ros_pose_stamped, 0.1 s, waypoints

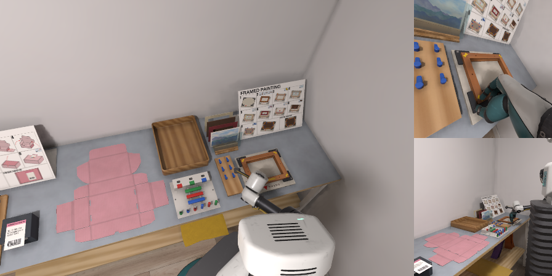R 272 -454 45, -2 8 -100, 27 -96 -8, 5, tips 15 32 124, 16 61 125, 6 44 74, -10 40 66, -22 39 59. Base. Camera 40 169 1292, 40 -42 -82, -66 -75 6
pose: {position: {x: 0.2718, y: -0.4536, z: 0.0452}, orientation: {x: -0.990, y: -0.138, z: 0.003, w: 0.042}}
gripper: {position: 0.0053}
thumb: {thumb_x: 0.0147, thumb_y: 0.0319, thumb_z: 0.1238}
index: {index_x: 0.0156, index_y: 0.0607, index_z: 0.1246}
middle: {middle_x: 0.0061, middle_y: 0.0438, middle_z: 0.0744}
ring: {ring_x: -0.0102, ring_y: 0.0405, ring_z: 0.0660}
little: {little_x: -0.0216, little_y: 0.0393, little_z: 0.0591}
base: {forward: 0.0000, left: 0.0000, turn_left: 0.000}

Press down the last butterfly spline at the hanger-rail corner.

pose: {position: {x: 0.2714, y: -0.4527, z: 0.0659}, orientation: {x: -0.990, y: -0.137, z: 0.005, w: 0.045}}
gripper: {position: 0.0073}
thumb: {thumb_x: 0.0149, thumb_y: 0.0325, thumb_z: 0.1237}
index: {index_x: 0.0152, index_y: 0.0632, index_z: 0.1264}
middle: {middle_x: 0.0062, middle_y: 0.0435, middle_z: 0.0736}
ring: {ring_x: -0.0103, ring_y: 0.0405, ring_z: 0.0654}
little: {little_x: -0.0213, little_y: 0.0394, little_z: 0.0591}
base: {forward: 0.0000, left: -0.0004, turn_left: 0.000}
